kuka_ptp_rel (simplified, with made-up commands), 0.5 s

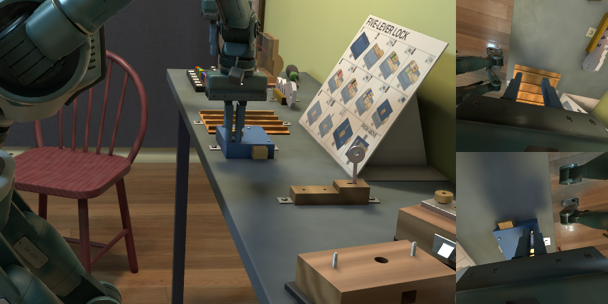R joints 131 7 -134 104 -49 52 154, 410 -36 44, 0 0 -100, -100 -3 0, 8. L joints 116 62 -101 100 -76 99 -52, 443 327 148, 0 1 -100, 100 0 0, 41. Torso joints 310. Base. Camera 153 -1429 438, 17 94 -29, 99 -16 5

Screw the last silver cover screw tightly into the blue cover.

R: PTP_REL {A1 0.03, A2 -0.24, A3 -0.21, A4 -0.30, A5 0.42, A6 -0.05, A7 1.43}
R: GRIP(0.0)
